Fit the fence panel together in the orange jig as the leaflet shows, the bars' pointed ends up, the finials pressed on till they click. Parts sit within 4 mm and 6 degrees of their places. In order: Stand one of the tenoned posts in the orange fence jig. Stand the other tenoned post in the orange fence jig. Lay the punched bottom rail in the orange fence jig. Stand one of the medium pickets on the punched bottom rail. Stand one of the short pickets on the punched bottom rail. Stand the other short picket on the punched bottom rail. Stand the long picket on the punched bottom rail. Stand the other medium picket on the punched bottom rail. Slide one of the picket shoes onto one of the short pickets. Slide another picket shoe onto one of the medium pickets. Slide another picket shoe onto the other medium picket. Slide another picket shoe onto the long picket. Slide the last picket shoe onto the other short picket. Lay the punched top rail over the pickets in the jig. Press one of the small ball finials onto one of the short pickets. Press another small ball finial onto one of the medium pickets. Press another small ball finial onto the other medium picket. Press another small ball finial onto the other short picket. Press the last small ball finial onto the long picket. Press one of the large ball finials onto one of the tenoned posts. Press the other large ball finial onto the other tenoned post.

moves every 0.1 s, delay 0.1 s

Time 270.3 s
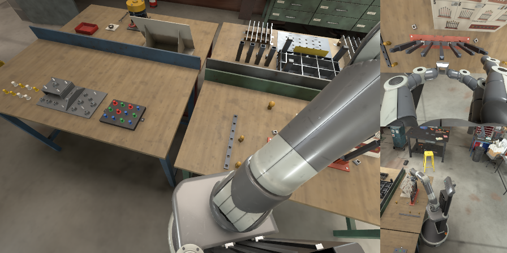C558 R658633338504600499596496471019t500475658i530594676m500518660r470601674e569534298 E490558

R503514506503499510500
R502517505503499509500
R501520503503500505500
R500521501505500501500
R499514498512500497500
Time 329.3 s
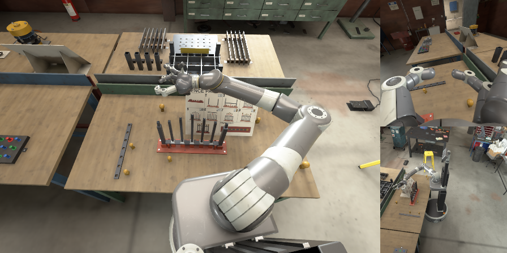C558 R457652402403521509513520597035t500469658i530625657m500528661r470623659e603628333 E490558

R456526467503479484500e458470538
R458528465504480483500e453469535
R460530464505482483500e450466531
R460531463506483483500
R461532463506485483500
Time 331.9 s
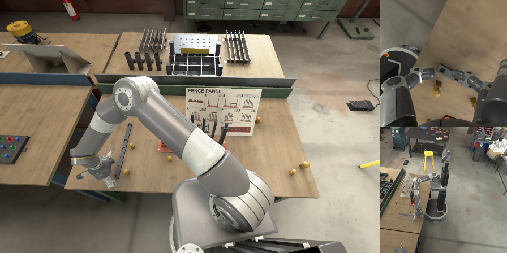C558 R393730316500600500453500588035t500469658i530625657m500528661r470623659e461591331 E490558

R501516499
R500520500
R500518502
R501512505
R500503511
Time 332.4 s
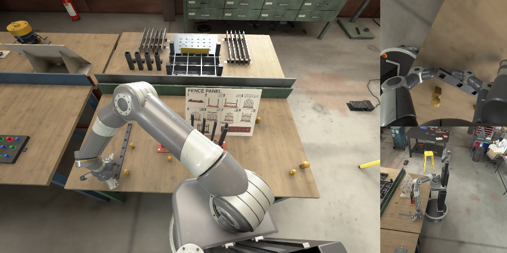C558 R393738317500600500453500588035t500469658i530625657m500528661r470623659e459597331 E490558

R501500516
R501500521t500501500e509505511
R501500525
R501500529
R501500526t500502499
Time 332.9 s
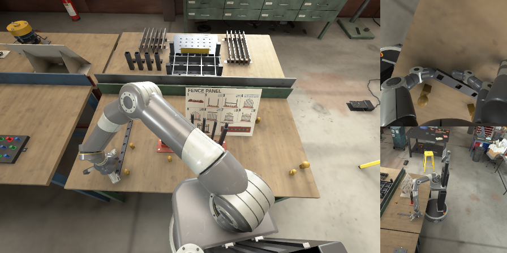C558 R393739326500600500453500588036t500469658i530625657m500528661r470623659e462599335 E490558

R501498521
R501492511
R500485503500500500500
R500482498t500502500
R500484498t500501500
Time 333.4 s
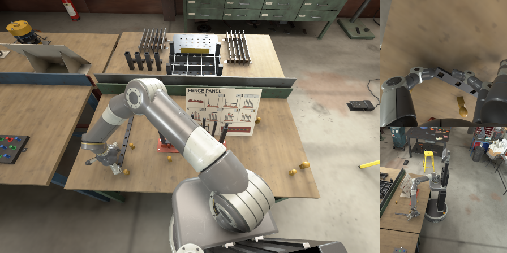C558 R393735335500600500453500588035t500470658i530625657m500528661r470623659e465598338 E490558

R500491499t500499500
Rt500499500
hold
hold
R500496502500496500500
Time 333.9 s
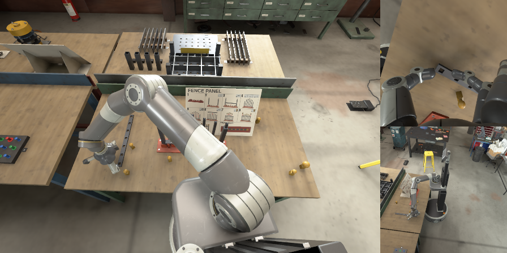C558 R393731334500600500453500588035t500470658i530625657m500528661r470623659e466595338 E490558

R500491506500491500500
R500484520500486500500
R500481535499483501500
R501481547499479501500e520504518
R502484553500475501500e519509518
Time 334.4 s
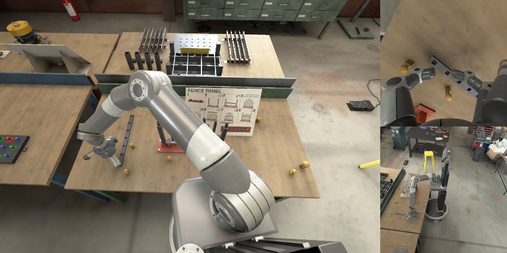C558 R393725343499600500436500577035t500470658i530625657m500528661r470623659e470593341 E490558

R504489552500473501500
R505495548501472502500
R507503541501472502500
R509510534501474502500
R507517522502477502500
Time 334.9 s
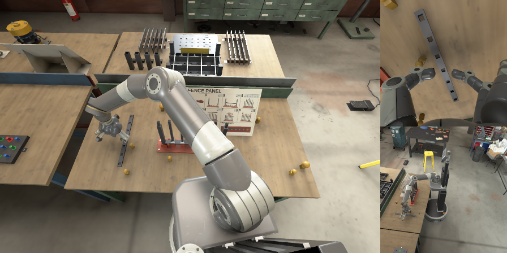C558 R395720369497600499407497536035t500470658i530625657m500528661r470623659e479599349 E490558

R505520512502480502500
R503518504502485501500
R501513501501491501500
R500507500501496501500
R500502500501499500500
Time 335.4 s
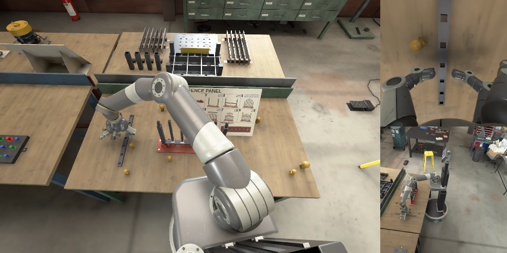C558 R398730376494600499400494503035t500470658i530625657m500528661r470623659e481607352 E490558

hold
hold
R501505500
R501511500
R500516500e500514501
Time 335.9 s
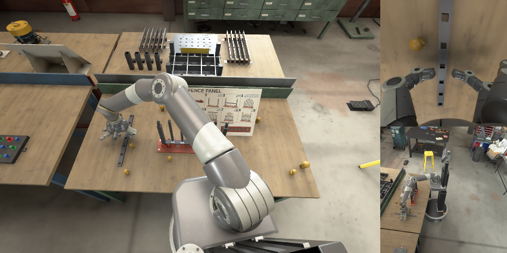C558 R398731376494600500400494502035t500470658i530625657m500528661r470623659e481607351 E490558

R500517500
R501515500500501501500
R501511500
R501506500
R500502500
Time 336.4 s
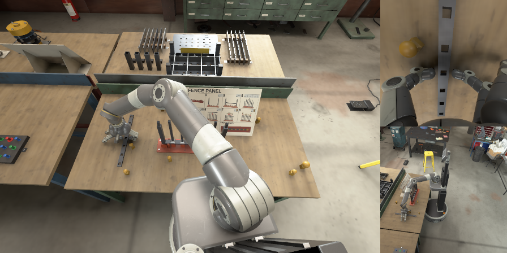C558 R398739376494600500400494503035t500470657i530625657m500528661r470623659e480614352 E490558

hold
Rt500500501
Rt500504501m500495499
Rt500505501
Rm500494500
Rm500495500
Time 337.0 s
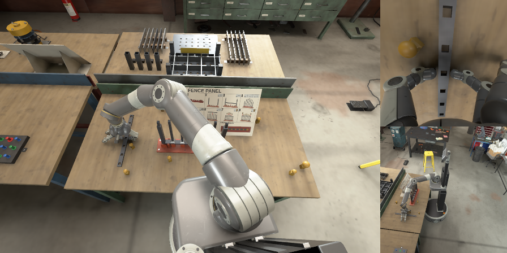C558 R398739376494600500400494503027t500473657i530625657m500524660r470623659e480614352 E490558

Rt500502501m500495500
Rt500502501m500500499
Rt500503500m500501499
Rt500504500
Rt500504500
Rt500501499i500499501m500495498r500501499
Rt500506497i500494505m500486494r500498501
Rt500511494i500493506m500477488r500495504
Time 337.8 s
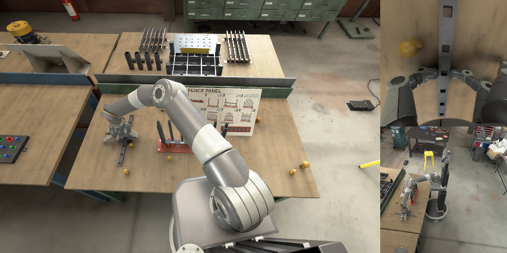C558 R398739376494600500400494503022t500478657i530625657m500523660r470623659e480614352 E490558

Rt500513493i500493506m500477487r500492506
Rt500515493i500492506m500477488r500493505
Ri500492506r500496503
Ri500492506r500498501
Rt500515492i500492505m500477487
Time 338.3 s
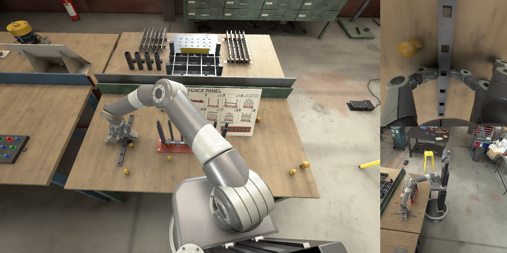C558 R398739376493600500400493503018t500478657i530614666m500519659r470610669e480614352 E490558

Ri500492505r500499501
R500500499
R501498499i500493504
R501496500
R500495500
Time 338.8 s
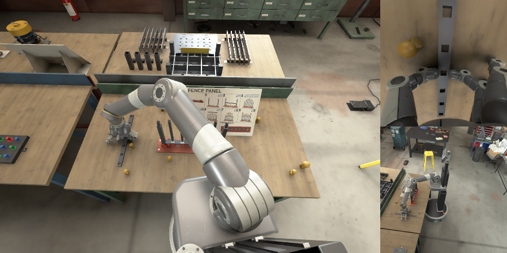C558 R398739376493600500400493503018t500478658i530606671m500519659r470608670e481613352 E490558

R500494501i500494503
R500492501
R500489500t500517490i500495502m500475485
R501485500i500496502
R503475500500501499500i500496502
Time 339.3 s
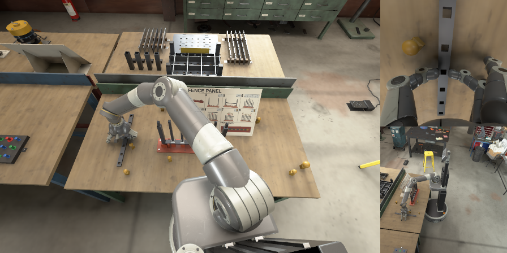C558 R398736376493600500400493503017t500479658i530599674m500519660r470607671e481611352 E490558

R506465502500502499500
R514457505500506500500
R524454507499510500500e527463507
R531454510499512500500
R535457511499513499500
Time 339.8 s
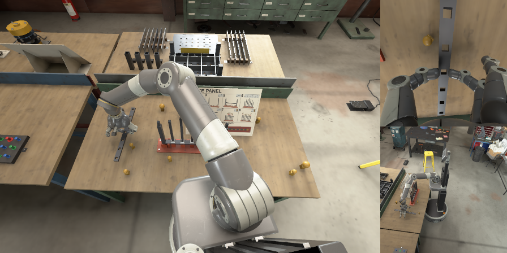C558 R404718378494600501401494512017t500479658i530595676m500519661r470607671e489596353 E490558

R537459510499515499500
R538460509499516499500
R540461509499516499500
R540461508499516499500e535468493
R541462506499517499500
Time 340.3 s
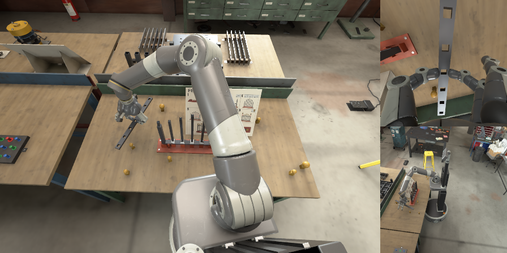C558 R425697383495600502408495539017t500480658i530595676m500519661r470607671e507575352 E490558

R543464505499517499500t500516490i500499500m500474483
R543465504499517499500
R544465503499518499500
R544465501499518499500
R544466500499518499500
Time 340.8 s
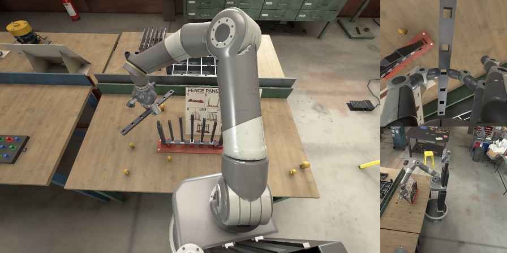C558 R448677386496600502425496566016t500480658i530594676m500519661r470607671e525557344 E490558

R544467498499519499500e528474475
R544469497498519499500e526476473
R544470495498519499500e521476469
R542471493499518499500
R541474491499518499500
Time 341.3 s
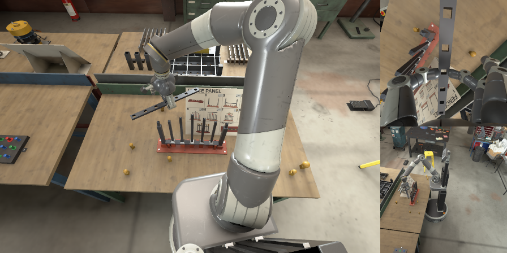C558 R472661384498600502453497588016t500480658i530594676m500519661r470607671e539542328 E490558

R541477490499519499500
R540480488499519499500
R538483486499518499500
R532490483499517499500
R525496482499515499500
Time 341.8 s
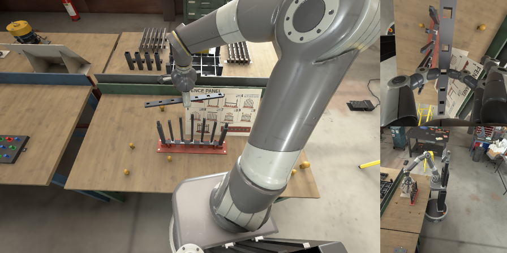C558 R494649378499600502486498599016t500480658i530594676m500519661r470607671e543530307 E490558

R516503484499510499500e499494485
R507506487499506500500
R502504493499503500500
R500500497
hold
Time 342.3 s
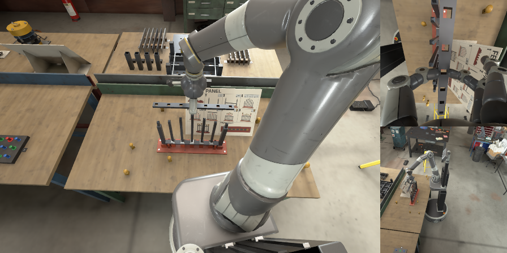C558 R501651371500600501504499600016t500480658i530594676m500519661r470607671e543527299 E490558

hold
R500499499503500500500
R500499499505500500500
R499498498505500500500
R499498499504500500500
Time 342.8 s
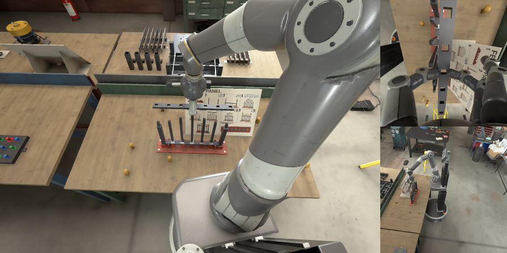C558 R501652370500600504504496600016t500480658i530594676m500519661r470607671e541526297 E490558

R500499499503500500500
hold
hold
hold
R500499491
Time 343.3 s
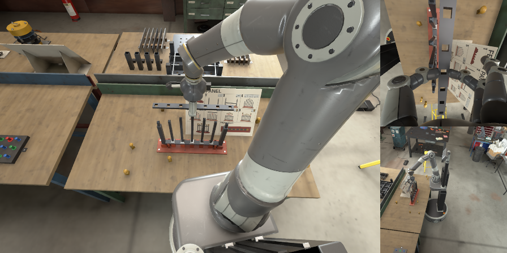C558 R501652370500600509504491600016t500480658i530594676m500519661r470607671e539525294 E490558

R499500483
R499502480
R500506484
R500510492
R500512497499500500500
